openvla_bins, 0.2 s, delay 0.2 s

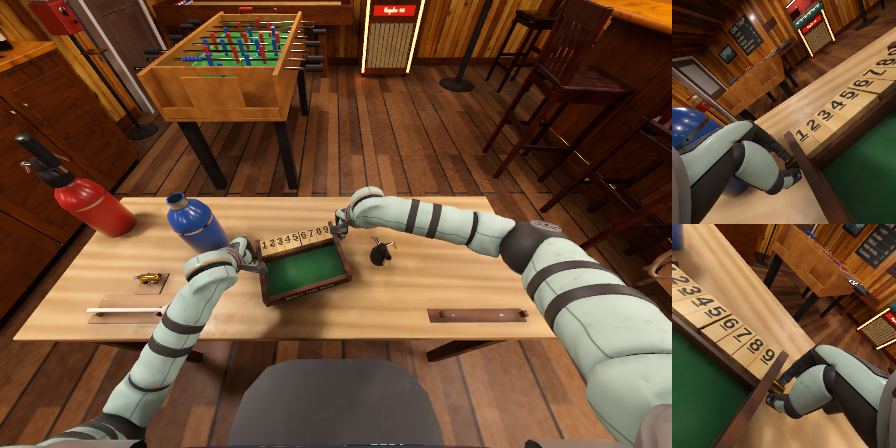R 13 29 663, -11 72 68, -30 -68 67, 4, tips 14 27 104, 13 50 105, 6 38 52. L -228 90 612, 10 47 88, 31 83 -47, 4, tips 14 -28 104, 14 -52 105, 6 -37 57. Base. Head 0 46. Camera 582, 0 -60 -80

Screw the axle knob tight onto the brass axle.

127 127 128 94 136 122 2 128 128 128 128 128 128 128 128 128 128 128 128 153 123 133 0 128 128 128 128 128 128 128 128 127 128 128 128 128 128
